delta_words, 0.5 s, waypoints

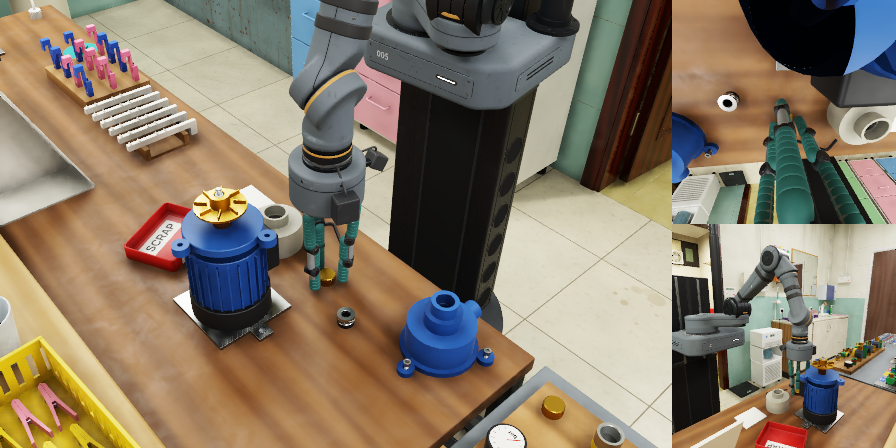R -7 713 745, -1 100 0, -99 -1 13, 35. Base. Camera 732, 1 64 77, 100 -1 0

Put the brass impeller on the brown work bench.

R right 1 up 52 close 17 B500500500
